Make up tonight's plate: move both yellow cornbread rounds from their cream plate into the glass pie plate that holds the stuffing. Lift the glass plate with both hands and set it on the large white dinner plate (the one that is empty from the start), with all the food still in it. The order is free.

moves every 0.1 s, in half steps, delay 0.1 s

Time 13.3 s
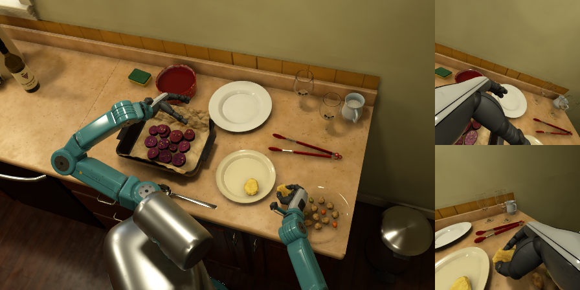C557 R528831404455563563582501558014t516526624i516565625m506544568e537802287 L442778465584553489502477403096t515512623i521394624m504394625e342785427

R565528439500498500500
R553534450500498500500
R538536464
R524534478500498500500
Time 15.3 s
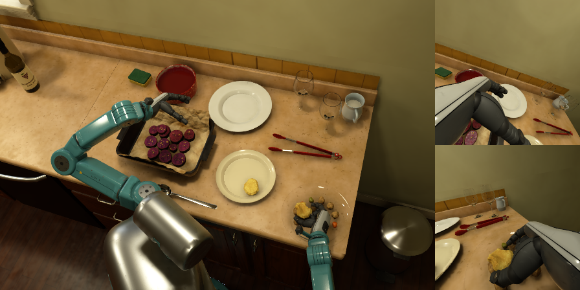C557 R539838393453563562580501560048t515504625i515590626m506543574e536803276 L442778465584553489502478403096t515512623i521394624m504394625e342785426

R429458549500494500500
R418468558501494498500
R412482561501492498500
R411494563500492500500
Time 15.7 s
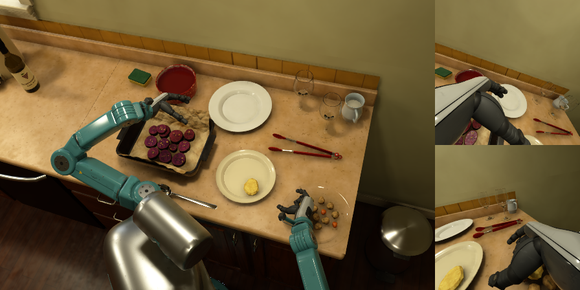C557 R522831404450563560576500564050t515502625i515591626m506543574e536802287 L442778465584553489502478403096t515512623i521394624m504394625e342785426

R411502563500494500500
R412514561500494500500e492516577
R415522558500492500500
R428532551500492500500
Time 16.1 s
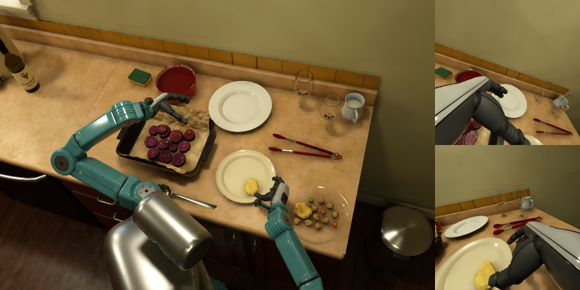C557 R503834417447563556573500568050t515502625i515591626m506543574e534805304 L442778465584553489502478403096t515512623i521394624m504394625e342785426

R444538540
R465540523500496500500
R484534511
R495520504
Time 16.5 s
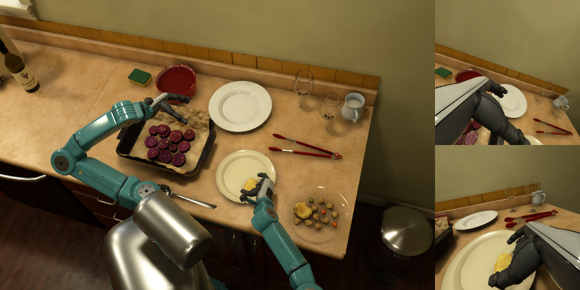C557 R494842423445563555571500571050t515502625i515591626m506543574e532812311 L442778465584553489502478403096t515512623i521394624m504394625e342785426

hold
hold
hold
hold
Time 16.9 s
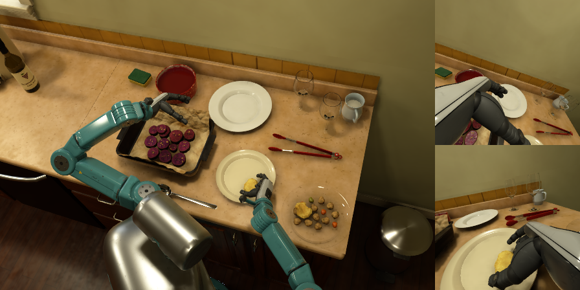C557 R494843423445563555571500571050t515502625i515591626m506543574e531813311 L442778465584553489502478403096t515512623i521394624m504394625e342785426

R500502500
R500506500
R500510500
R502510501501500498500
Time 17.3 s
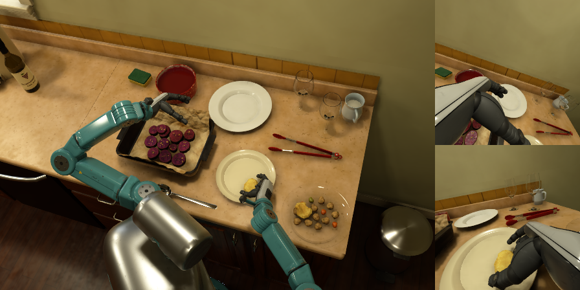C557 R494844423445563555571500571050t515502625i515591626m506543574e531813311 L442778465584553489502478403096t515512623i521394624m504394625e342785426

R502510501
R500510500
R500510500
R500510500
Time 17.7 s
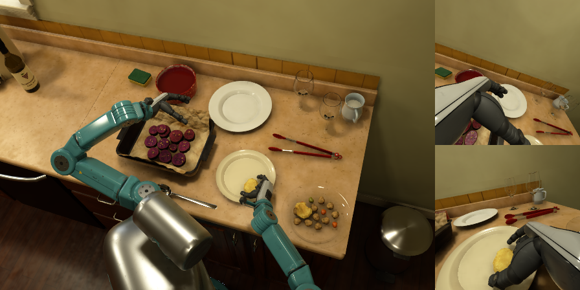C557 R494846423445563555571499571050t515502625i515591626m506543574e531815311 L442778465584553489502478403096t515512623i521394624m504394625e342785426

R500510500
R500510500
R500510500
R500510500
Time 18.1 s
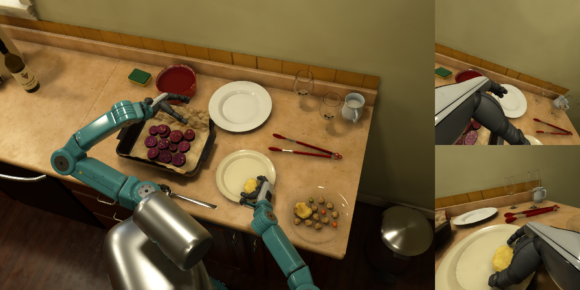C557 R494848423445563555571499571050t515502625i515591626m506543574e531817311 L442778465584553489502477403096t515512623i521394624m504394625e342785426

R500510500
R500510500
R500500500
Rt497500500
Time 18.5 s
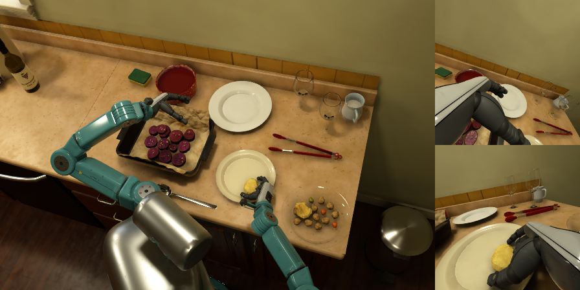C557 R494849423445563555571499571051t517502625i516591626m506543574e531817311 L442778465584553489502478403096t515512623i521394624m504394625e342785426

hold
hold
R500500500t497500500
hold
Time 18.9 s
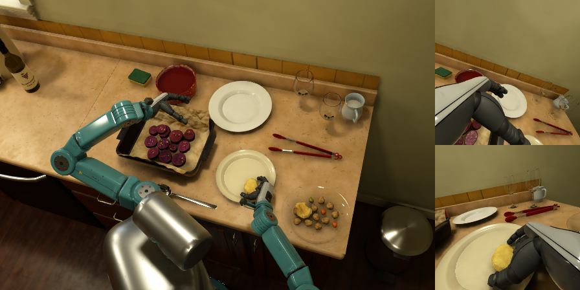C557 R494848423445563555571500571051t516502625i515591626m506543574e531817311 L442778465584553489502478403096t515512623i521394624m504394625e342785426

Rt497500499
R500500500
R500498500
hold
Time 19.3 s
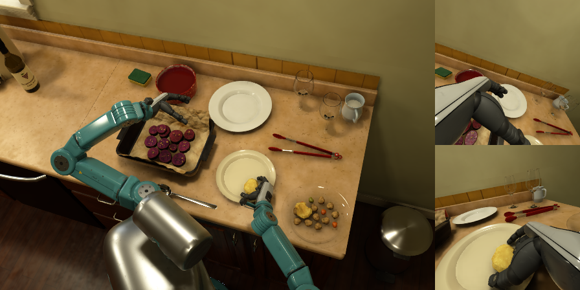C557 R494848423445563555571500571051t515502624i515591626m506543574e531817311 L442778465584553489502477403096t515512623i521394624m504394625e342785426

Rt498500500
hold
hold
R500500500499500502500t500502501i500498500
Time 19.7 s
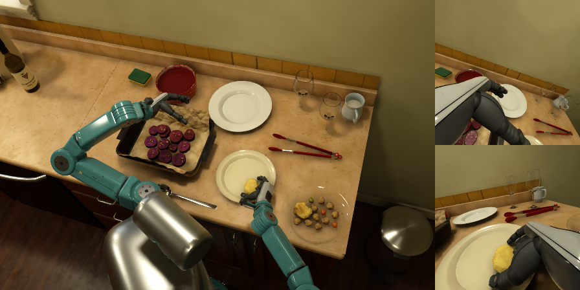C557 R494848423445563555571499571051t514502624i515591626m506543574e531817311 L442778465584553489502478403096t515512623i521394624m504394625e342785426

R502500501498500503500t501506501i500497500m500500499
Rt501510501i500493501m500500497
R500500500t501512500i500491501
Rt501498499i500500499m500500501
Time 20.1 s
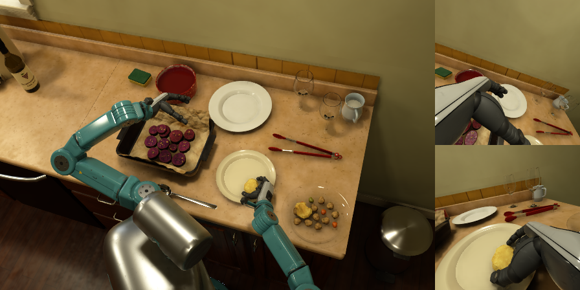C557 R494848423445563554571501571038t515511625i515585626m506544572e531816311 L442778465584553489502477403096t515512623i521394624m504394625e342785426

Rt500500499i500498499
Rt500505500i500493499
Rt500512500i500488500
Rt500511500i500488500
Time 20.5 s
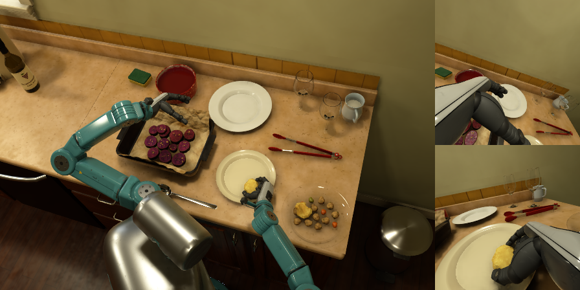C557 R494848423445563554571501571031t515515625i515578625m506543574e531816311 L442778465584553489502478403096t515512623i521394624m504394625e342785426

Rt500510500i500488500
Rt500509500i500489500
Rt500510500i500494500
Rt500505499i500494499
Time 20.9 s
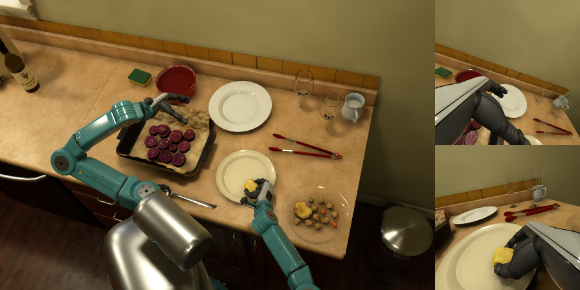C557 R494848423445563554571501571018t515523625i515569626m506543574e531816311 L442778465584553489502478403096t515512623i521394624m504394625e342785426

Rt500506499
Ri501493499
Rt501508498i502490498m500500498
Rt501512497i502487497m500500497
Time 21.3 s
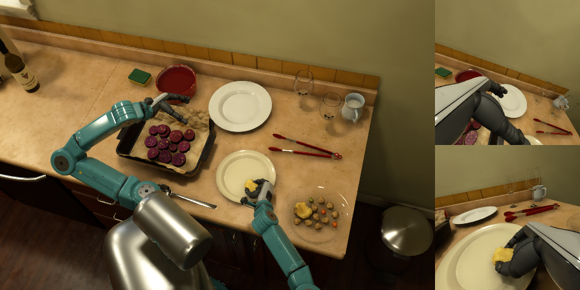C557 R494848423445563554571501571014t515526624i516566626m506543573e531816311 L442778465584553489502478403096t515512623i521394624m504394625e342785426

Rm500500497
Rm500500497
Ri501493498m500500497
Ri501493498m500500497
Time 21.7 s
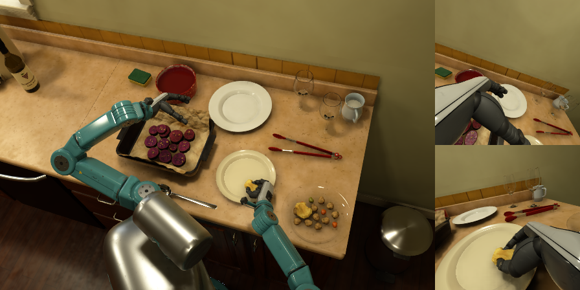C557 R494848423445563554571501571006t515531623i516560624m506544569e531816311 L442778465584553489502478403096t515512623i521394624m504394625e342785426

Rt501507499m500500497
Ri500493498m500500497
R500496500t500507498m500500497
R501488498t500506499m500500497
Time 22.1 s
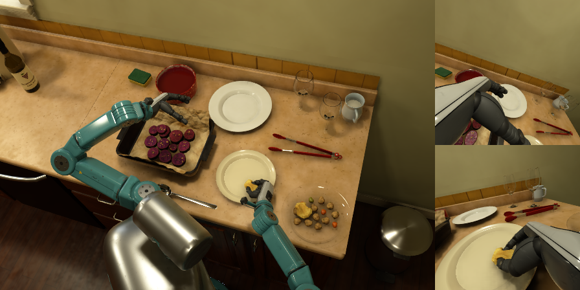C557 R494848423445563554571501571004t516532623i516559624m507544566e531816311 L442778465584553489502478403096t515512623i521394624m504394625e342785426

R506472495500502500500t500504499i500496499m500501498
R517458491500506500500t500503500i500497500
R539446479500510500500t500502500i500498500m500501501
R558442467500512500500t500501500i500498500m500500503
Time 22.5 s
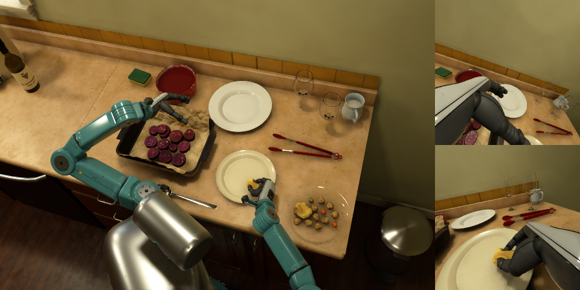C557 R499839421447563557574501568006t515531624i516560625m507545564e533811308 L442778465584553489502477403096t515512623i521394624m504394625e342785426

R574450459500514500500m500499504
R581462454500514500500m500499504
R585474452500514500500i500498500m500500504
R588482451500514500500e506480439
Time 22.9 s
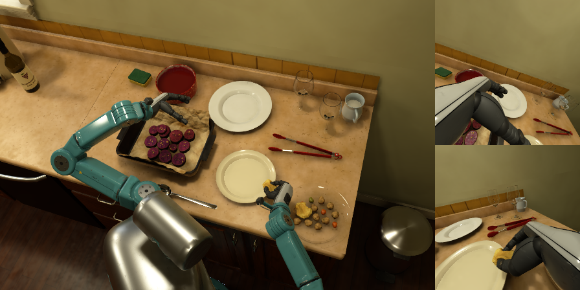C557 R516831412453563562580501560006t515531624i515561626m507544569e536805296 L442778465584553489502477403096t515512623i521394624m504394625e342785426

R588490451500514500500t500501500m500500503e504482442
R588496451500514500500
R588502451500514500500
R588508451500514500500t501502500m500500501
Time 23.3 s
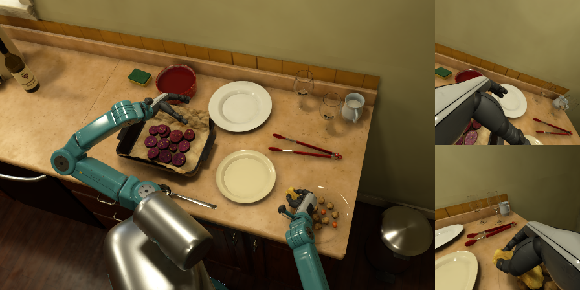C557 R536830402460563567586501551007t515530624i515561626m507544572e536802284 L442778465584553489502477403096t515512623i521394624m504394625e342785426

R587516453500516500500
R584524453500516500500
R572530459501514498500m499500501
R557534468500512497500t500503499
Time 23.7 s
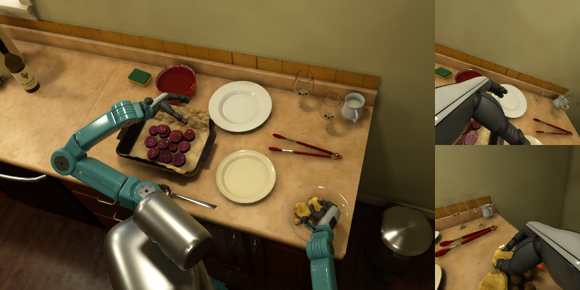C557 R554834392468562571591501541007t515530625i515561626m506544572e536805276 L442778465584553489502477403096t515512623i521394624m504394625e342785426

R539534479498508499500m500500501
R524532488500506500500
R512526494500506500500
R504518498t500502500
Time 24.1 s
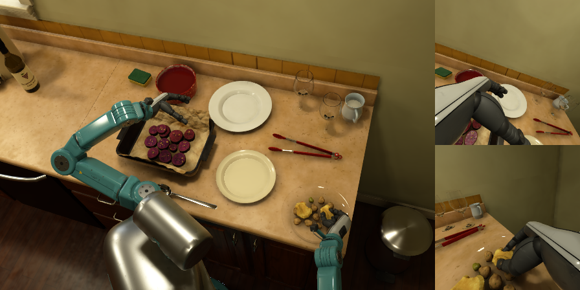C557 R560841389472563572593500536007t515531624i515561626m506544573e535809274 L442778465584553489502478403096t515512623i521394624m504394625e342785426

Rt500497500i500503500e500498500
R500502500t500488500i499513500m500500501
Rt501483500i500519499
Rt500486500i500516499
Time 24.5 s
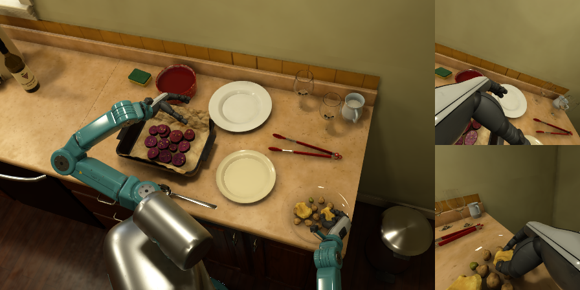C557 R560842389472563572593500536023t515520625i515572626m507544574e535808274 L442778465584553489502477403096t515512623i521394624m504394625e342785426

Rt500492500
hold
hold
hold
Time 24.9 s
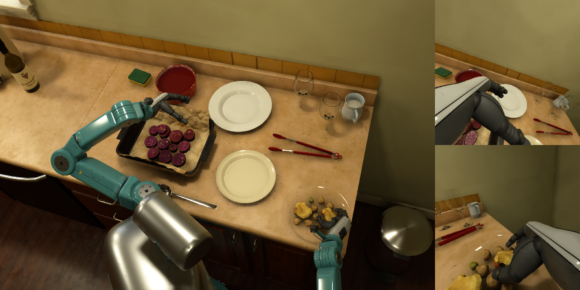C557 R560842389472563572593500536035t515512625i515581625m507544574e535808274 L442778465584553489502478403096t515512623i521394624m504394625e342785426

hold
Rt500498500i500502500
R500490500t500497500i500504500
R500474500i500503500
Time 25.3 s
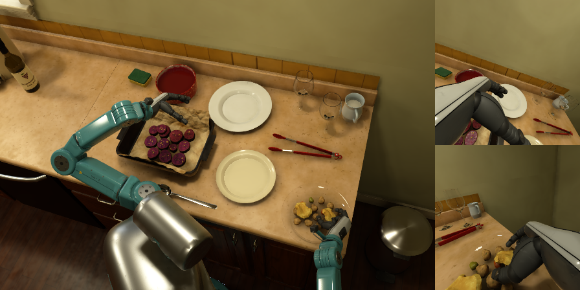C557 R560841389472563572593500536037t515511625i515583625m507544574e535808274 L442778465584553489502478403096t515512623i521394624m504394625e342785426

R500450500
R500436500
R500454500
hold
